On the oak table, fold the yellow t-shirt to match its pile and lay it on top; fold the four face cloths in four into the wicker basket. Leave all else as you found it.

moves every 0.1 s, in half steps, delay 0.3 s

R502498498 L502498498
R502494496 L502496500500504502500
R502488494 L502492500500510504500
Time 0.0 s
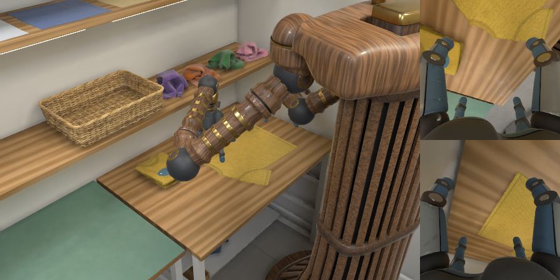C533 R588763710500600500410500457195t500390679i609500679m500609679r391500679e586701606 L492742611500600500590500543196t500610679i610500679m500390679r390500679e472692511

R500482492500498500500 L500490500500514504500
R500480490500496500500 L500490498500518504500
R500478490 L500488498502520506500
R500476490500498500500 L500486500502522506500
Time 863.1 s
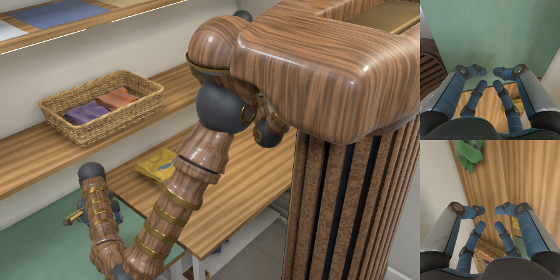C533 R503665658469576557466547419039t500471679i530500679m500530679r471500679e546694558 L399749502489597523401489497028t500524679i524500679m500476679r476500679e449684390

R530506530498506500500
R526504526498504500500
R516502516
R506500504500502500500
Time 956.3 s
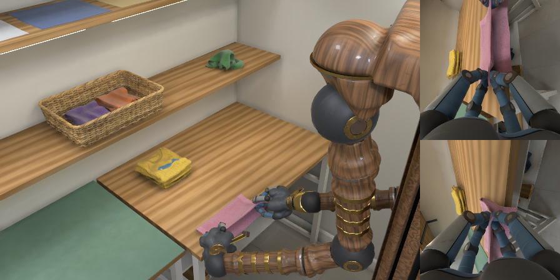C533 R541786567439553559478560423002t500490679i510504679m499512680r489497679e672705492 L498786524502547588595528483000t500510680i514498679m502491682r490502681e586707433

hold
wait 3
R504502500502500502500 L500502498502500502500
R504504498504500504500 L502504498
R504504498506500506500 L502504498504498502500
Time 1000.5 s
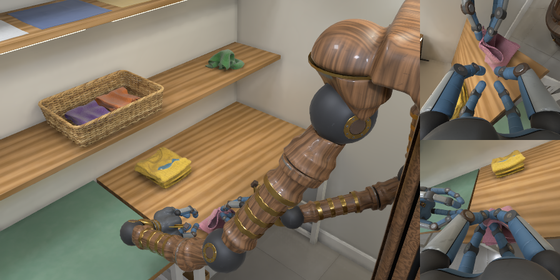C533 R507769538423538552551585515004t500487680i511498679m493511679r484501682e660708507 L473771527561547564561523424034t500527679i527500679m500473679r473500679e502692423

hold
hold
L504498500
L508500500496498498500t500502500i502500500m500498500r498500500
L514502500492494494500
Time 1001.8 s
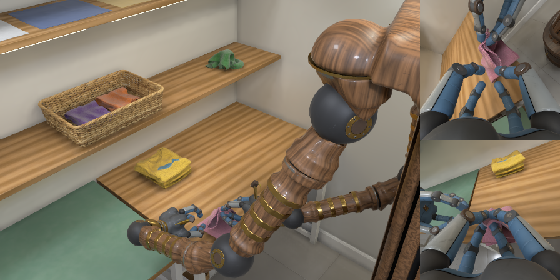C533 R507769538423538552551585515004t500487680i511498679m493511679r484501682e660708507 L478773528561549563571502430038t500529679i529500679m500471679r471500679e507695421

L518504500488492490500
L514504500490494492500
L510500500496496496500
hold
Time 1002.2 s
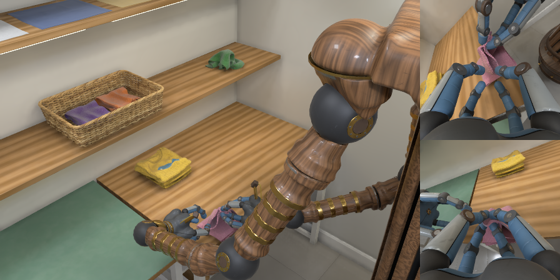C533 R507769538423537552551585515004t500487680i511498679m493511679r484501682e660708507 L482775528560550562576486437038t500529679i529500679m500471679r471500679e510697420

L502498498500500500500
hold
Lt500503500i502500500m500498500r498500500
Lt500506500i506500500m500494500r494500500
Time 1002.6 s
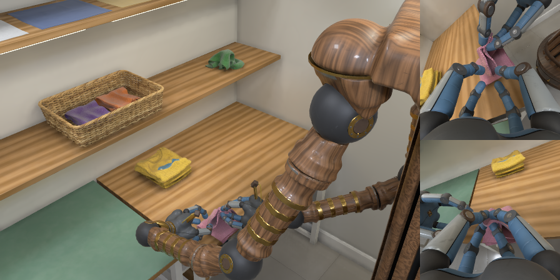C533 R507769538423537552551585515004t500487680i511498679m493511679r484501682e660708507 L484775528560550563578482440038t500529679i529500679m500471679r471500679e512698419

hold
hold
hold
hold
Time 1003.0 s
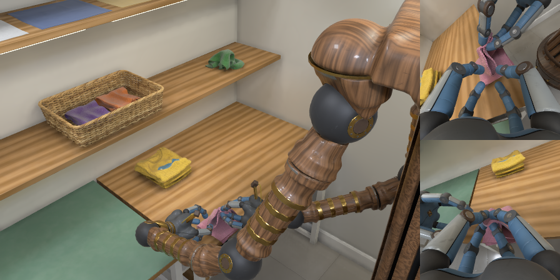C533 R507769538423538552551585515004t500487680i511498679m493511679r484501682e660708507 L484775528560550562578482439045t500533679i532500679m500468679r468500679e512697420

L504498502
L506500504
L510504506
L514506508
L516506510
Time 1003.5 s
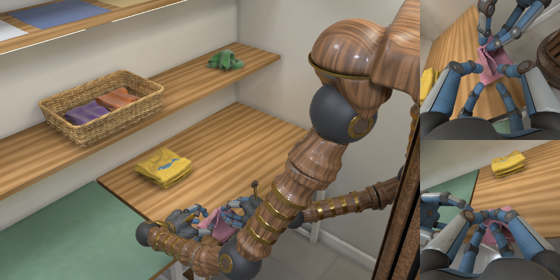C533 R507769538423538552551585515004t500487680i511498679m493511679r484501682e660708507 L484775528560550562578482439050t500534679i535500679m500465679r465500679e512697420

L516508510
L518510512
L518508512
L518508512
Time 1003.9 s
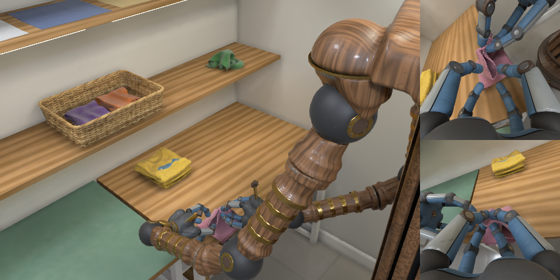C533 R507769538423538552551585515004t500487680i511498679m493511679r484501682e660708507 L486777530560550562578482439050t500534679i535500679m500465679r465500679e513698421

L516508512
L516506512
L514504510
L512504506
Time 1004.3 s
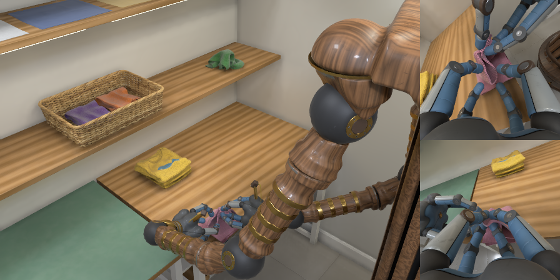C533 R507769538423538552551585515004t500487680i511498679m493511679r484501682e660708507 L490780532560550562577482439050t500534679i535500679m500465679r465500679e514699422

hold
hold
L502498500
hold
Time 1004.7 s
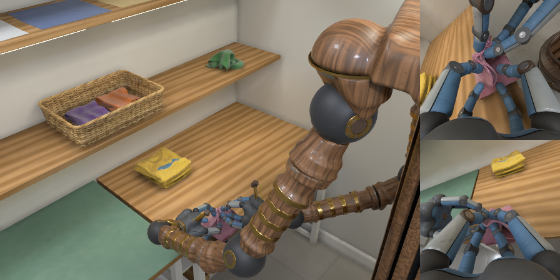C533 R507769538423538552551585515004t500487680i511498679m493511679r484501682e660708507 L492781534560550562577482439050t500534679i535500679m500465679r465500679e515699424

Lt500497500i496500500m500504500r503500500
Lt500495500i494500500m500506500r506500500
Lt500495500
Lt500495500i494500500m500506500r506500500
Lt500495500i494500500m500506500r506500500
Lt500495500i494500500m500506500r506500500
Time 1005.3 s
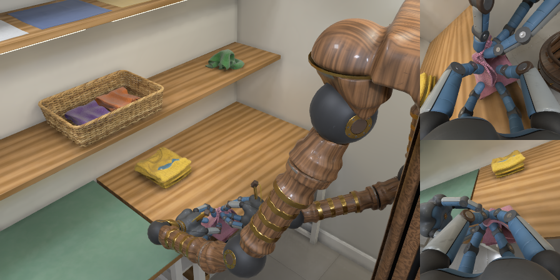C533 R507769538423538552551585515004t500487680i511498679m493511679r484501682e660708507 L492781534560550562578482439042t500531679i531500679m500469679r469500679e515699424

Lt500495500i494500500m500507500r506500500
Lt500495499i494500499m500507499r506500499
Lt500495500i493500499m500507499r506500499
Lt500495500i494500499m500506499r506500499
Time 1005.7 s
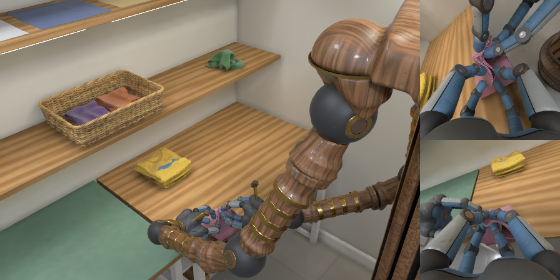C533 R507769538423538552551585515004t500487680i511498679m493511679r484501682e660708507 L492781534560550562578482439030t500525679i525500680m500475680r475500679e515699424

Lt500496500i495500500m500505500r505500500
Lt500495500i495500500m500505500r505500500
Lt500495500i495500500m500505500r505500500
Lt500495500i495500500m499506500r506500500
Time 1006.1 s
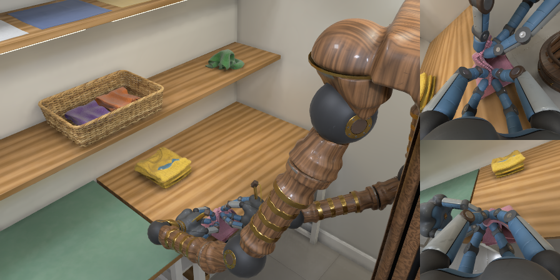C533 R507769538423538552551585515004t500487680i511498679m493511679r484501682e660708507 L492781534560550562578482439016t500519679i518500679m500483679r482500679e515699424

Lt500495500i494500500m499507499r507499499
Lt500494499i493500499m499508498r508499498
Lt500493499i492501499m499510500r509498498
Lt500493499i490501500m498506499r505498498
